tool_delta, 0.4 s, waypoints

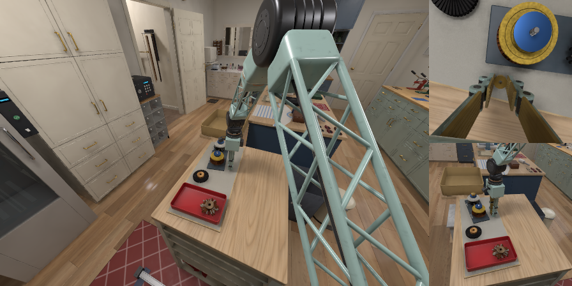R 109 680 687, 0 100 0, 20 0 98, 29. Camera 719, 0 59 81, 100 0 0

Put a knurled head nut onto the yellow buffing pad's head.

R512504414500500473491
